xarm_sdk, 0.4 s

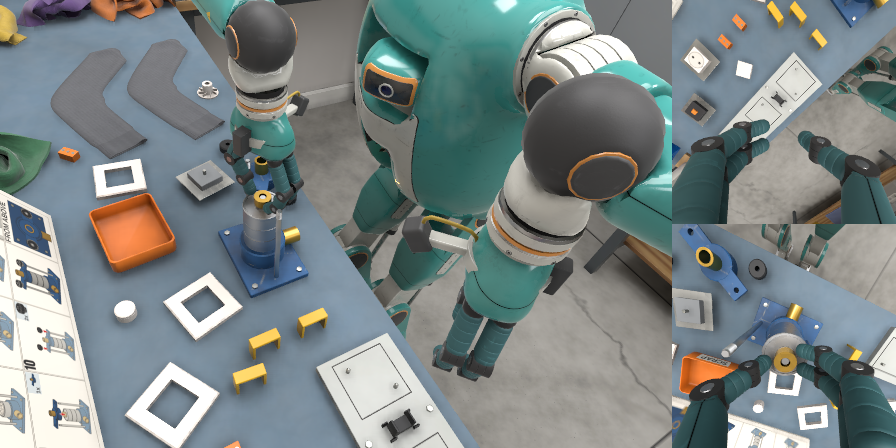R 387 99 144, 0 0 -100, -49 87 0, 26, tips 0 -22 145, 12 21 146, -12 21 146. L 314 424 242, 0 0 -100, -72 -70 0, 30, tips 0 24 145, 12 -24 147, -12 -24 147. Base. Camera 560 542 629, -38 -55 -75, -88 45 12
right.set_servo_cartesian([387.4, 99.0, 144.1, 179.8, -0.2, -151.0])
right.set_gripper_position(176)
right.move_thumb(0.0, -22.2, 144.9)
right.move_index(11.5, 21.0, 146.3)
right.move_middle(-11.5, 21.1, 146.0)
left.set_servo_cartesian([314.4, 424.5, 242.3, 179.7, -0.1, -45.6])
left.set_gripper_position(205)
left.move_thumb(0.0, 24.0, 145.0)
left.move_index(11.5, -23.6, 146.7)
left.move_middle(-11.5, -23.6, 146.7)
base.move(0.0, 0.0, 0.0)

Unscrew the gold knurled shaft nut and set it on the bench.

right.set_servo_cartesian([385.9, 99.4, 144.3, 180.3, -0.3, -201.3])
right.set_gripper_position(178)
right.move_thumb(0.0, -22.3, 145.9)
right.move_index(11.5, 20.7, 146.3)
right.move_middle(-11.5, 21.6, 146.4)
left.set_servo_cartesian([314.3, 424.6, 242.5, 179.7, -0.1, -45.7])
left.set_gripper_position(207)
left.move_thumb(0.0, 25.1, 144.9)
left.move_index(11.5, -23.7, 146.3)
left.move_middle(-11.5, -23.7, 146.3)
base.move(-0.1, 0.2, 0.0)
